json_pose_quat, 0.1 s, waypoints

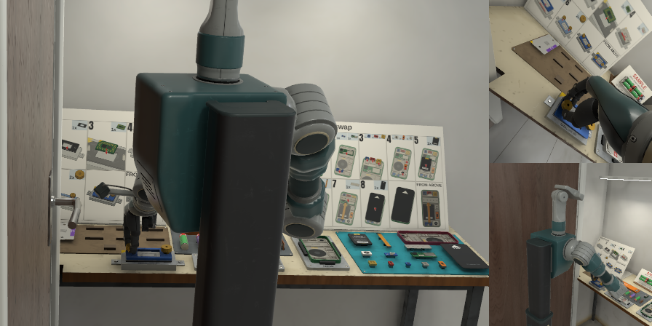R 508 -4 43, 3 0 -100, 99 -11 3, 16, tips 17 32 124, 24 64 126, 6 61 123, -10 43 56, -22 42 51. Base. Camera -1098 444 768, 88 -38 -29, -38 -92 9
{"arm": {"position": [0.508, -0.004, 0.043], "rotation": [0.011, 0.743, 0.669, 0.009], "gripper": 0.016, "thumb": [0.017, 0.032, 0.124], "index": [0.024, 0.064, 0.126], "middle": [0.006, 0.061, 0.123], "ring": [-0.010, 0.043, 0.056], "little": [-0.022, 0.042, 0.051]}, "base": [0.000, 0.000, 0.000]}

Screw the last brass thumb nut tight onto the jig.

{"arm": {"position": [0.507, -0.002, 0.043], "rotation": [0.018, 0.892, 0.451, 0.003], "gripper": 0.001, "thumb": [0.020, 0.049, 0.118], "index": [0.022, 0.049, 0.120], "middle": [0.006, 0.055, 0.122], "ring": [-0.010, 0.041, 0.057], "little": [-0.021, 0.042, 0.051]}, "base": [0.000, 0.000, -0.001]}
